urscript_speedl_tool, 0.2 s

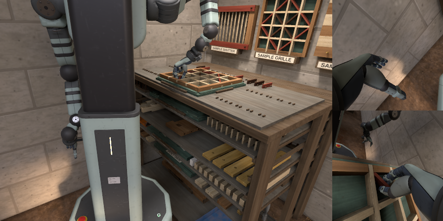R 78 279 1067, -2 100 0, -97 -2 23, 7, tips 13 28 104, 20 47 106, 6 47 104, -8 36 46. L -479 660 935, -4 100 6, 51 7 -86, 81, tips 13 10 103, 18 -89 104, 3 -89 105, -11 -90 102. Base. Camera 1150, 1 40 92, 100 -3 0

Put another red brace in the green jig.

speedl(in_tool([0.000, 0.000, 0.000, 0.00, 0.00, 0.00]), a=5) # right
rq_move(198) # right
set_thumb([0.000, -0.020, 0.004]) # right
set_index([0.003, 0.041, -0.002]) # right
set_middle([0.001, 0.035, 0.005]) # right
set_ring([0.000, -0.008, 0.020]) # right
speedl(in_tool([0.000, 0.000, 0.000, 0.00, 0.00, 0.00]), a=5) # left
rq_move(0) # left
set_thumb([0.000, 0.000, 0.000]) # left
set_index([0.000, 0.000, 0.000]) # left
set_middle([0.000, 0.000, 0.000]) # left
set_ring([0.000, 0.000, 0.000]) # left
set_base([0.000, 0.000, 0.00])
